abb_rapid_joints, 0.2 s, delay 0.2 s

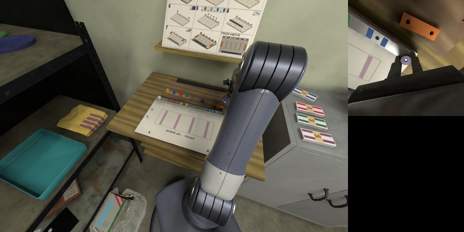R joints 39 32 85 0 63 125, 413 -284 55, 0 1 -100, 27 -96 -1, 25. Torso joints 379. Base. Camera 15 130 601, 63 -18 -76, -28 -96 0
MoveAbsJ [39.0,32.0,85.1,0.4,63.1,125.1], vmax, fine, tool0;
g_MoveTo 24.6;
Set_torso [378.6];
Set_base [0.0,0.0,0.0];

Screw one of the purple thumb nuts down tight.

MoveAbsJ [39.1,31.8,85.3,0.5,62.9,126.4], vmax, fine, tool0;
g_MoveTo 36.1;
